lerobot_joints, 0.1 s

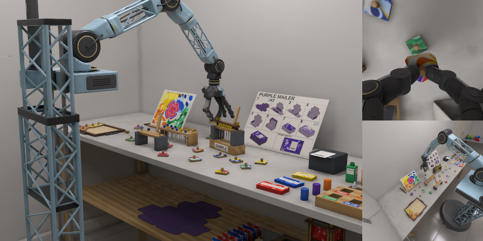R joints -1 60 -1 81 2 38 5, 842 10 123, 1 0 -100, 99 -10 1, 7, tips 0 -16 176, 30 96 176, 0 14 178, -30 105 172. Torso joints 681. Camera -824 -1824 583, 61 77 -19, 79 -62 0
{"j1.pos": -1.4, "j2.pos": 60.3, "j3.pos": -1.0, "j4.pos": 80.6, "j5.pos": 1.6, "j6.pos": 38.5, "j7.pos": 5.3, "grip.pos": 4, "thumb_x.pos": 0.0, "thumb_y.pos": -16.3, "thumb_z.pos": 175.5, "index_x.pos": 30.3, "index_y.pos": 96.1, "index_z.pos": 175.5, "middle_x.pos": 0.0, "middle_y.pos": 13.8, "middle_z.pos": 178.0, "ring_x.pos": -30.3, "ring_y.pos": 104.9, "ring_z.pos": 171.9, "t1.pos": 681.1}

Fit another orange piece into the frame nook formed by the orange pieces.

{"j1.pos": -7.2, "j2.pos": 54.6, "j3.pos": -1.7, "j4.pos": 89.5, "j5.pos": 2.5, "j6.pos": 36.0, "j7.pos": 10.9, "grip.pos": 0, "thumb_x.pos": 0.0, "thumb_y.pos": -9.5, "thumb_z.pos": 172.8, "index_x.pos": 30.3, "index_y.pos": 94.2, "index_z.pos": 176.6, "middle_x.pos": 0.0, "middle_y.pos": 1.9, "middle_z.pos": 173.5, "ring_x.pos": -30.3, "ring_y.pos": 100.9, "ring_z.pos": 173.5, "t1.pos": 681.1}
